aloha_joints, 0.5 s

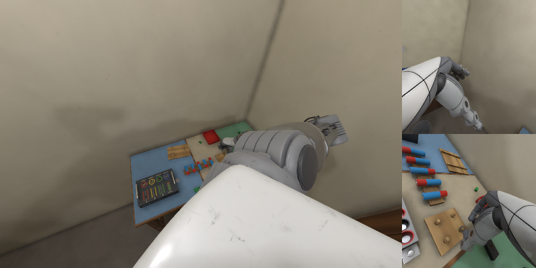R joints -40 64 -17 92 -1 -1 62, 246 -620 42, 0 0 -100, 100 -4 0, 13, tips 16 30 122, 18 72 124, 7 47 79, -11 44 71. L joints -21 79 95 122 -75 98 -105, 280 417 757, 50 -55 -67, -80 -59 -11, 104, tips 9 10 133, 25 -112 135, 7 -113 135, -11 -113 131. Torso joints 906. Base. Head -58 47. Camera 93 -67 822, 36 -57 -74, -84 -54 0
[-0.363, 1.376, 1.651, 2.123, -1.305, 1.708, -1.839, 1.00, 0.009, 0.010, 0.133, 0.025, -0.112, 0.135, 0.007, -0.113, 0.135, -0.011, -0.113, 0.131, -0.702, 1.121, -0.296, 1.597, -0.026, -0.009, 1.081, 0.12, 0.016, 0.030, 0.122, 0.018, 0.072, 0.124, 0.007, 0.047, 0.079, -0.011, 0.044, 0.071, 0.906, 0.000, 0.000, 0.000, -1.004, 0.828]

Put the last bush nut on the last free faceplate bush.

[-0.363, 1.376, 1.651, 2.123, -1.305, 1.708, -1.839, 1.00, 0.009, 0.010, 0.133, 0.025, -0.112, 0.135, 0.007, -0.113, 0.135, -0.011, -0.113, 0.131, -0.656, 1.065, -0.319, 1.533, -0.027, 0.006, 1.055, 0.12, 0.016, 0.030, 0.122, 0.018, 0.071, 0.124, 0.007, 0.047, 0.079, -0.011, 0.044, 0.071, 0.906, 0.000, 0.000, 0.000, -1.003, 0.828]
